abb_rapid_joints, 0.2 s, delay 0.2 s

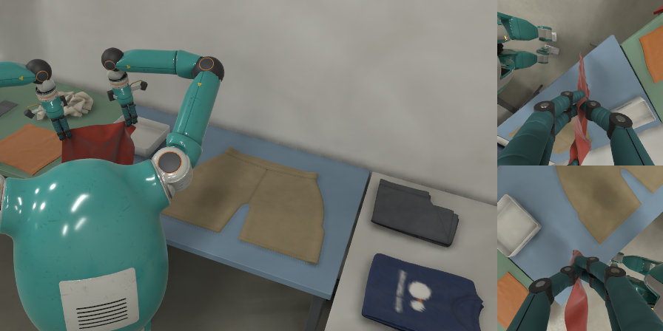R joints 126 63 -95 105 -66 92 55, 424 -183 1119, 3 -18 -98, -99 -15 -1, 0, tips 0 -4 146, 12 0 146, -12 4 148. L joints 126 55 -90 108 -58 71 82, 392 29 1114, 3 -20 -98, 99 15 0, 0, tips 0 5 146, 12 -1 147, -12 -3 148. Torso joints 478. Base. Camera -1093 29 2093, 74 -32 -60, -33 -94 9
T_ROB_R: MoveAbsJ [126.3,63.5,-95.0,105.4,-66.3,92.4,54.9], vmax, fine, tool0;
T_ROB_R: g_MoveTo 0.0;
T_ROB_R: Set_thumb [0.0,-4.2,145.9];
T_ROB_R: Set_index [11.5,-0.1,146.4];
T_ROB_R: Set_middle [-11.5,3.6,147.9];
T_ROB_L: MoveAbsJ [126.0,55.3,-90.3,107.7,-58.2,71.2,82.3], vmax, fine, tool0;
T_ROB_L: g_MoveTo 0.0;
T_ROB_L: Set_thumb [0.0,5.1,145.9];
T_ROB_L: Set_index [11.5,-0.6,146.6];
T_ROB_L: Set_middle [-11.5,-2.9,147.7];
Set_torso [478.1];
Set_base [0.0,0.0,0.0];

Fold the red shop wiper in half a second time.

T_ROB_R: MoveAbsJ [126.2,63.4,-95.0,105.3,-66.4,92.3,54.9], vmax, fine, tool0;
T_ROB_R: Set_thumb [0.0,10.7,138.2];
T_ROB_R: Set_index [11.5,-9.5,141.6];
T_ROB_R: Set_middle [-11.5,-10.0,141.3];
T_ROB_L: MoveAbsJ [125.9,55.3,-90.3,107.6,-58.2,71.3,82.3], vmax, fine, tool0;
T_ROB_L: Set_thumb [0.0,-9.3,138.1];
T_ROB_L: Set_index [11.5,10.2,141.3];
T_ROB_L: Set_middle [-11.5,10.2,141.3];
Set_base [-39.9,-55.3,9.7];
